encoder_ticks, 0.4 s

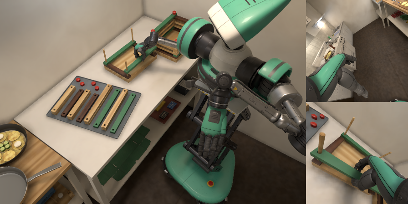R joints -41 -2 68 131 19 -76 33, 52 -594 103, -1 1 -100, 14 -99 -1, 25, tips 15 28 124, 24 67 126, 6 68 125, -10 43 56, -20 37 57. L joints 107 53 -71 121 75 -115 87, 409 198 450, 0 1 -100, -87 -50 0, 96, tips 15 12 123, 21 -106 124, 4 -106 125, -13 -107 122, -28 -104 102. Torso joints 387. Base. Camera 851 445 1244, -41 -48 -77, -74 67 -3
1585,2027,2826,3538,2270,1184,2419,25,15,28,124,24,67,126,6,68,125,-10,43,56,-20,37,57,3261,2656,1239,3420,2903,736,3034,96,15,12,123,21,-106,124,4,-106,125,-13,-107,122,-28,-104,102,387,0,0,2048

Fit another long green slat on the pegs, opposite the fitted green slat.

1520,2038,2748,3488,2247,1282,2497,10,17,46,119,22,56,122,6,59,122,-10,43,56,-19,38,57,3260,2657,1238,3421,2902,737,3034,96,15,12,123,21,-106,124,4,-106,125,-13,-107,122,-28,-104,102,388,0,0,2048
